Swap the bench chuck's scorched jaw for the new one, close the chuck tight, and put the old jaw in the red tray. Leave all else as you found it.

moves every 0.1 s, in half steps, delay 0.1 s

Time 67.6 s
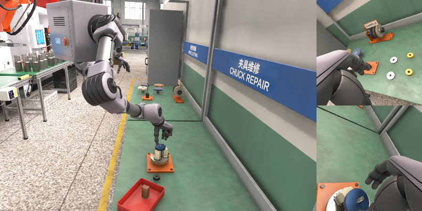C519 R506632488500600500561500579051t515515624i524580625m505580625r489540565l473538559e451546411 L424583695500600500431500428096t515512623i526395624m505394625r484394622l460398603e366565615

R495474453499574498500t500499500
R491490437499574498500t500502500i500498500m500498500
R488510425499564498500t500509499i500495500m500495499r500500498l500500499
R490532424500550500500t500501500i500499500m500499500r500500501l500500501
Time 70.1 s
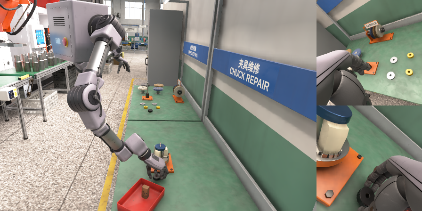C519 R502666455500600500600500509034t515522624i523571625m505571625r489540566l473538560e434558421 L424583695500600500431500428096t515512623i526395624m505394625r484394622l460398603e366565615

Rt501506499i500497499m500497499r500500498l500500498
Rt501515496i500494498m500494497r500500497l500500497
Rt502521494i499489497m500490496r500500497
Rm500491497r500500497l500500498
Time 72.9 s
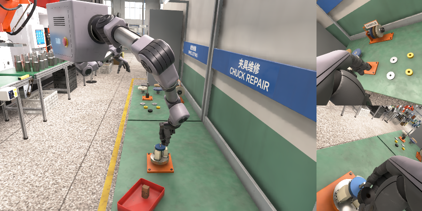C519 R511631480501600500458500591027t515526624i522568625m505567624r488542556l472539552e497518416 L424583695500600500431500428096t515512623i526395624m505394625r484394622l460398603e366565615

R490496519498422501500
R486498520498422501500
R486500520498424501500
R486502520498426501500
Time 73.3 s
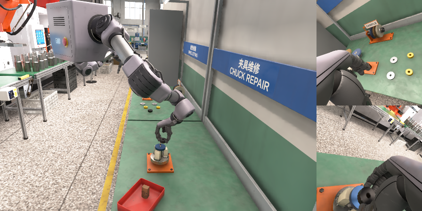C519 R509630484500600500416500554027t515526624i522568625m505567624r488542556l472539552e487539419 L424583695500600500431500428096t515512623i526395624m505394625r484394622l460398603e366565615

R486502520498428501500
R489502517498440501500
R492500512498458501500
R496500506497476499500
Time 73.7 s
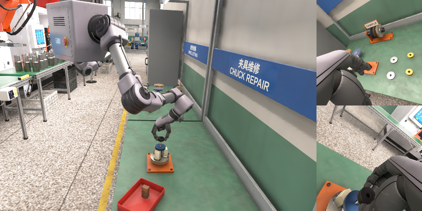C519 R506631488500600501401500510027t515526624i522568625m505567624r488542556l472539552e479560432 L424583695500600500431500428096t515512623i526395624m505394625r484394622l460398603e366565615

hold
hold
hold
R502510499500496500500
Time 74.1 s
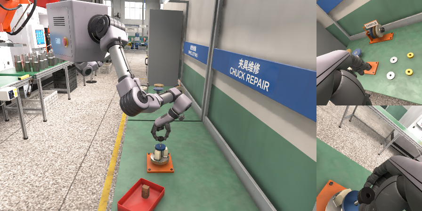C519 R506631488500600500400500503027t515526624i522568625m505567624r488542556l472539552e477564436 L424583695500600500431500428096t515512623i526395624m505394625r484394622l460398603e366565615

R502522499500490500500
R500526500502486499500
R498526501500484500500
R500522500500484500500
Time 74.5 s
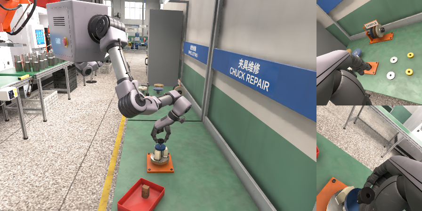C519 R506635488500600500400500496027t515526624i522568625m505567624r488542556l472539552e475567440 L424583695500600500431500428096t515512623i526395624m505394625r484394622l460398603e366565615

R500520500500486500500
R499512498
hold
hold
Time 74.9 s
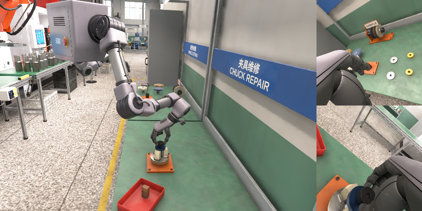C519 R506638488500600500401500488027t515526624i522568625m505567624r488542556l472539552e472571445 L424583695500600500431500428096t515512623i526395624m505394625r484394622l460398603e366565615

hold
R499502498500532500500
R499502498500570500500
R500502496500600500500
R499502498500618500500
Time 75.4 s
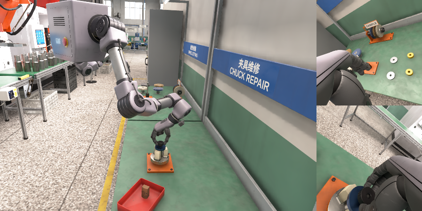C519 R506638488500600500401500510026t514526624i522568625m505567624r488542556l472539552e474567438 L424583695500600500431500428096t515512623i526395624m505394625r484394622l460398603e366565615

R499502498500626500500
R499502496502624499500
R499502496502618499500
R499504496502608499500
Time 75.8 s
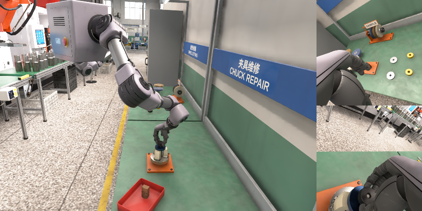C519 R506638488500600499442501582026t514526624i522568625m505567624r488542556l472539552e479546419 L424583695500600500431500428096t515512623i526395624m505394625r484394622l460398603e366565615

R499504496502600499500
R499502496502596499500
R497502499502592499500
R497504499502592499500
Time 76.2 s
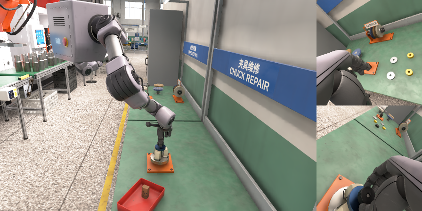C519 R506638488500600499510501600026t515527624i522569625m505568624r488542556l472539552e468541411 L424583695500600500431500428096t515512623i526395624m505394625r484394622l460398603e366565615

R497504499499592498500
R497504499499594498500
R497504499500608500500t503518495i499488496m500492498r500501499l500501499
R497504499500620500500
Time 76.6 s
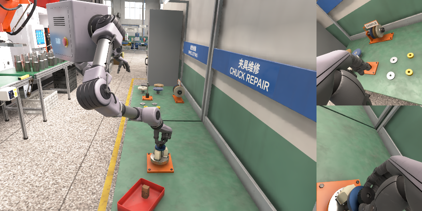C519 R506638488500600500568500573026t515527624i522568625m505567624r488542556l472539552e442553416 L424583695500600500431500428096t515512623i526395624m505394625r484394622l460398603e366565615

R498504501499624498500
R498504501499628498500
R498504501500628500500
R498504501500628500500
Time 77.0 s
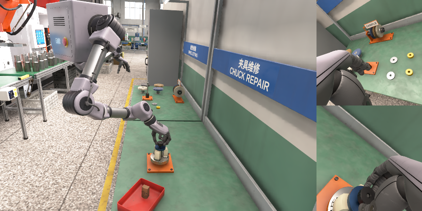C519 R506638488500600500600500496026t515526624i522568625m505567625r488543555l472540551e422568437 L424583695500600500431500428096t515512623i526395624m505394625r484394622l460398603e366565615

R500504500498628501500
R500504500498622501500t502514496i499492498m500495498
R500504500498610501500t501505499i500497500m500498500
R500502500498590501500t501500500i500501500m500501500
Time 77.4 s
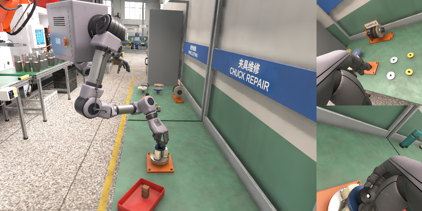C519 R506638488500600501559500420027t515526624i522568625m505567625r488543555l472540551e425579460 L424583695500600500431500428096t515512623i526395624m505394625r484394622l460398603e366565615

R500502500498554501500t501500500
R500502500500514500500t501500500i500501500m500501500
R498502501500470500500t500499500i500501500m500501500
R498502501500434500500t500497500i500503500m500503500
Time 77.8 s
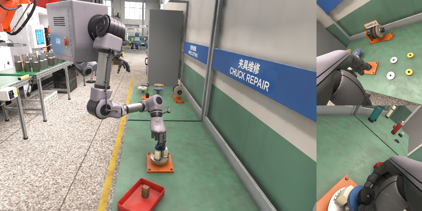C519 R506638488500600500523500403030t515524624i523570625m505569625r488543555l472540551e434583466 L424583695500600500431500428096t515512623i526395624m505394625r484394622l460398603e366565615

R497502499500404500500t500496500i500503500m500504500
R499500498500384500500t500498500i500503500
R500498496500378500500t500499500i500501500m500502500r500499503l500499502
R501498497502376499500t500499500r500497506l501498505
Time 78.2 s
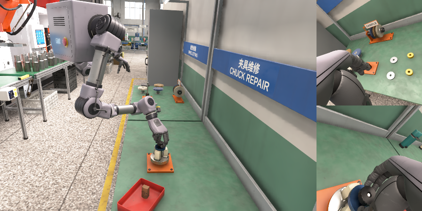C519 R506638488499600499576500434037t515521624i523573625m505573625r488543555l472540551e422577456 L424583695500600500431500428096t515512623i526395624m505394625r484394622l460398603e366565615

R501498497504374499500m500501500r500498507l501497506
R499498498504376499500r500498506l500498505
R499498498502376499500i500501500r500500505l500500504
R502496499503378501500r500500503
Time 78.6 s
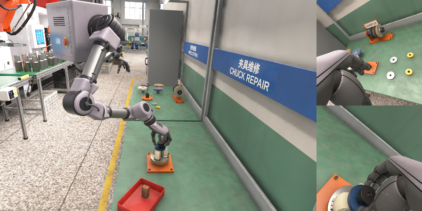C519 R506639488500600499599500517038t515520624i523573625m505574625r489540563l473537557e425565431 L424583695500600500431500428096t515512623i526395624m505394625r484394622l460398603e366565615

R502496499503390501500
R503496501503398501500
R503498501503406501500
R503498501503408501500
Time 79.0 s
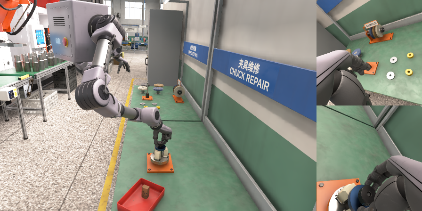C519 R506638488500600499556501583039t515520624i523574625m505574625r489540566l473538559e447551414 L424583695500600500431500428096t515512623i526395624m505394625r484394622l460398603e366565615

R502498499501410502500
R502498499499410503500
R501498504499404503500
R501496504501398502500
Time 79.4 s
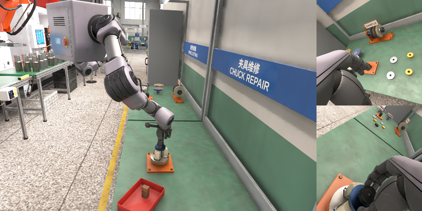C519 R506638487501600499495501600039t515520624i523574625m505574625r489540566l473538559e471540412 L424583695500600500431500428096t515512623i526395624m505394625r484394622l460398603e366565615

R500496504501388504500
R499496503500378504500t500501500i500499500m500499500
R500496504499376503500t500500501i500501500m500500501
R499498503499378503500t500505500i500498500m500498500
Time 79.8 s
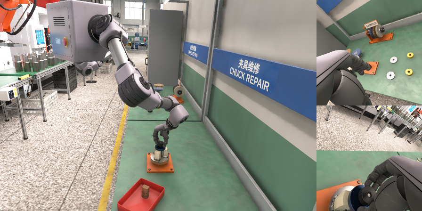C519 R506638488501600500426501567039t515520624i523574625m505574625r489540566l473538559e478551422 L424583695500600500431500428096t515512623i526395624m505394625r484394622l460398603e366565615

R501498502498390501500t499500500i500500501m500499500
R499498503496410501500t500503500i500496500m500496500
R500498500496450501500t500504500i500495500m500495500
R500498500496488501500t500504500i499494500m500495500
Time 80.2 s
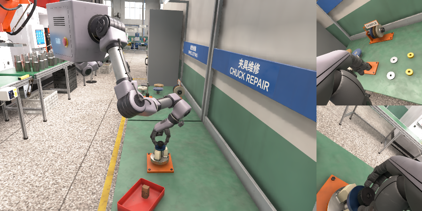C519 R506638488501600501400501496035t515522624i523573626m505572625r489540566l473538559e473569442 L424583695500600500431500428096t515512623i526395624m505394625r484394622l460398603e366565615

R501498497498530501500t500499500i500495500m500495500
R499500498498566501500t500503499i500498499m500498499
R501500497500598500500t501513497i500496498m500496498r500500498l500500498
R501498497500616500500t502522494i499493498m500492497r500500497
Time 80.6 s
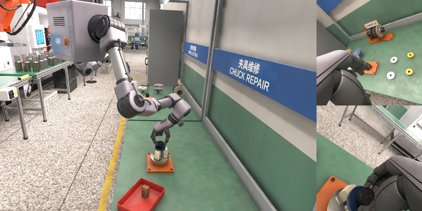C519 R506638488500600500401500511030t515523624i522568625m505567626r489540566l473538559e474567438 L424583695500600500431500428096t515512623i526395624m505394625r484394622l460398603e366565615

R501498497500626500500t503522494i499492498m500491497l500500497
R500498500502624499500i499490498m500489496r500500497
R499498498502618499500r500500497l500500498
R499498498502608499500l500500498
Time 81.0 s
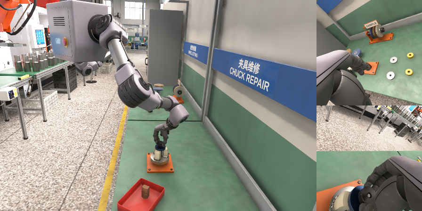C519 R506638488500600499443501582026t514527624i522569625m505568625r489540562l473538556e478546419 L424583695500600500431500428096t515512623i526395624m505394625r484394622l460398603e366565615

R499498498502602499500t503519494r500501497l500500498
R499498498504596499500
R500498500502592499500i499489497r500501497l500501498
R498498501502590499500
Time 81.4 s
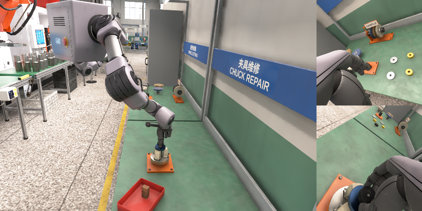C519 R506638488500600499512501599026t515527624i522569625m505568625r488541559l473538554e467542411 L424583695500600500431500428096t515512623i526395624m505394625r484394622l460398603e366565615

R498498501501594497500
R498498501499598498500r500501499l500501498
R498500501499610498500
R500498500499620498500
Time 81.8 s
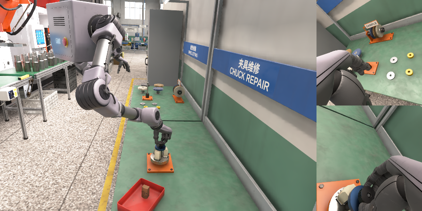C519 R506638488499600500570501571026t515528624i522569625m505568625r488542557l472539552e441553416 L424583695500600500431500428096t515512623i526395624m505394625r484394622l460398603e366565615

R500498500499624498500
R500500500500628500500
R500498500500626500500
R500498500498626501500
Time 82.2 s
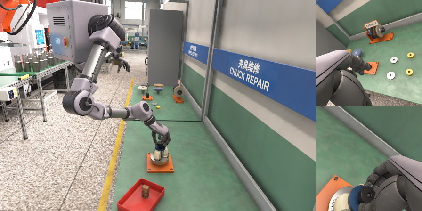C519 R506638488500600501600501493026t516527624i522569625m505568625r488543556l472540551e422568437 L424583695500600500431500428096t515512623i526395624m505394625r484394622l460398603e366565615

R500500500498626501500
R500498500498622501500t501513496i499492498m500492497
R500498500496606501500t500504499i500498499m500498499
R502498499496584501500t500500499i500501500m500501500
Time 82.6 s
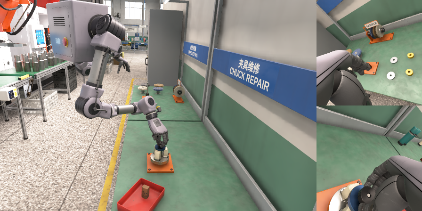C519 R506638488501600501557501418026t516527624i522569625m505568625r488543556l472540551e426580460 L424583695500600500431500428096t515512623i526395624m505394625r484394622l460398603e366565615

R499498498498548501500t500499500
R499498498i500501500m500501500
Ri500501500m500501500
Rt500498500i500504500m500504500
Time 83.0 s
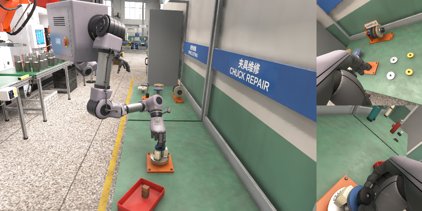C519 R506638488501600500520500402031t515524624i523570625m505569625r488543556l472540551e434583467 L424583695500600500431500428096t515512623i526395624m505394625r484394622l460398603e366565615

Rt500497500m500504500
hold
R500500500501492502500t500498500r500499503l500499503
R500500500501462502500t500498500m500501500r500498506l501498505
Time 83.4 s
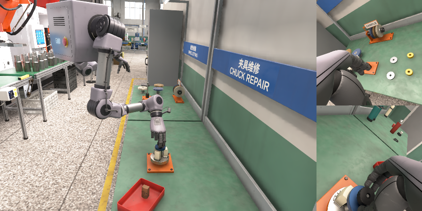C519 R506638488500600500520500402037t515522624i523574625m505573625r488543556l472540551e434583467 L424583695500600500431500428096t515512623i526395624m505394625r484394622l460398603e366565615

R499502498500430500500r500498507l500498506
R497502497500402500500r500499506l500499505
R497500499502384499500
R499498498501376497500r500500502l500500502
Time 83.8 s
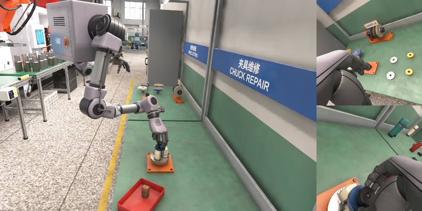C519 R506638488499600500560500420039t515520624i523574625m505574625r489540563l473538557e426580460 L424583695500600500431500428096t515512623i526395624m505394625r484394622l460398603e366565615

R499498498501372497500
R499498498501372497500r500500501l500500501
R501498497502372499500
R499500498503374501500
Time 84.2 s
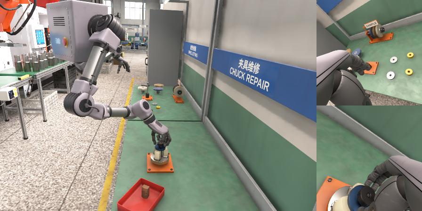C519 R506638488500600499600500496039t515520624i523574625m505574625r489540565l473538559e422568437 L424583695500600500431500428096t515512623i526395624m505394625r484394622l460398603e366565615

R502498499503376501500
R502498499502388499500
R503496501502400499500
R501498502503408501500
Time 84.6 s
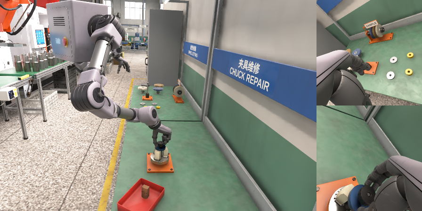C519 R506638488500600499568501573039t515520624i523574625m505574625r489540566l473538559e441553416 L424583695500600500431500428096t515512623i526395624m505394625r484394622l460398603e366565615

R503498501503408501500
R504500499501410502500
R502500499498408501500
R501498502501404502500
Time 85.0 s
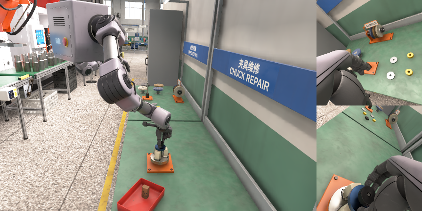C519 R506638488501600499510500600039t515520624i523574625m505574625r489540566l473538559e466542411 L424583695500600500431500428096t515512623i526395624m505394625r484394622l460398603e366565615

R501496502501398502500
R501496504501388502500
R499498503501378502500t500501500i500499500m500498500
R500498504499374503500t500502500m500499500
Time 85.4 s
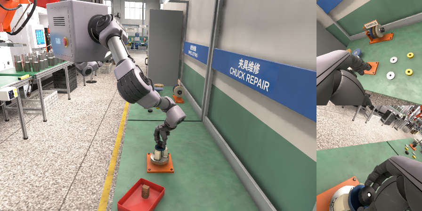C519 R506638488502600500442501581039t515520624i523574625m505574625r489540566l473538559e478546419 L424583695500600500431500428096t515512623i526395624m505394625r484394622l460398603e366565615

R501500502499380503500t500508499i500497500m500496499r500500498l500500499
R501500502498390501500t500502500m500497500r500499500l500500501
R499498503496412501500t500503500i500496500m500495500r500500501l500500501
R498498501496452501500t500497501i500496501r500500501
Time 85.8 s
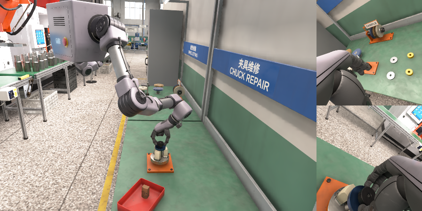C519 R506638488501600502400501510032t515524624i523572625m505571625r489540565l473538559e474566438 L424583695500600500431500428096t515512623i526395624m505394625r484394622l460398603e366565615

R500500500496492501500i500496500m500495500
R501500497497534499500i500498500l500500499
R501500497499570498500t500508499i500496499m500497499r500500499
R503500497500600500500t501517496i499493498m500494497r500500497l500500497
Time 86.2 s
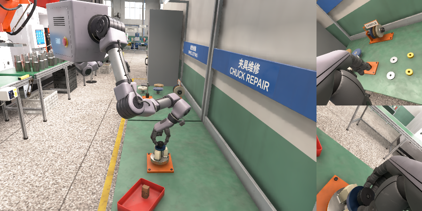C519 R506638488500600500400500498031t515522625i522568626m505567625r489540566l473538560e473570442 L424583695500600500431500428096t515512623i526395624m505394625r484394622l460398603e366565615

R502500499501618502500t502522494i499490497m500491496
R502498499503624501500t503519494m500490496r500500497l500500497
R501498497502624499500t503520494i499489497m500488496r500500497
R501498497502614499500l500500498
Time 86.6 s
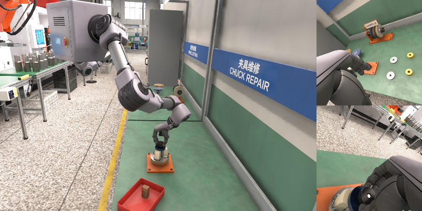C519 R506638488500600499428501569026t515526624i522568625m505567625r489540563l473538557e478551422 L424583695500600500431500428096t515512623i526395624m505394625r484394622l460398603e366565615

R501498497502608499500t502519495i499488497r500500497l500500498
R501500497502600499500l500500498
R499498498502594499500r500501497l500501498
R499498498501590497500
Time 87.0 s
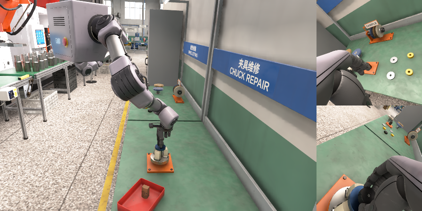C519 R506638488499600499496501600026t515527624i522568625m505567625r489540559l473538554e472540412 L424583695500600500431500428096t515512623i526395624m505394625r484394622l460398603e366565615

R499498498499592498500
R499500498499594498500r500501498l500501498
R499500498499602498500
R499500498499612498500
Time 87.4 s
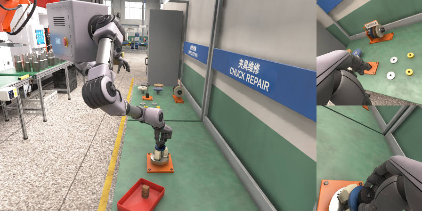C519 R506638488499600500558501582026t515527624i522568625m505567625r488541557l473539553e447551414 L424583695500600500431500428096t515512623i526395624m505394625r484394622l460398603e366565615

R499500498499622498500
R499500498499626498500
R499500498499626498500
R499500498498624501500
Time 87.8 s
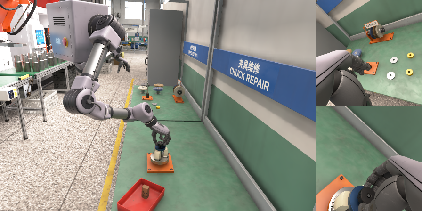C519 R506638488499600501599500512026t515526624i522568625m505567625r488542556l472539551e424565432 L424583695500600500431500428096t515512623i526395624m505394625r484394622l460398603e366565615

R497500499498626501500
R497500499498626501500
R498500501498622501500t501513497i499492498m500493497r500501500l500501500
R498500501498604501500t500503500i500498500m500498500r500501500l500501500
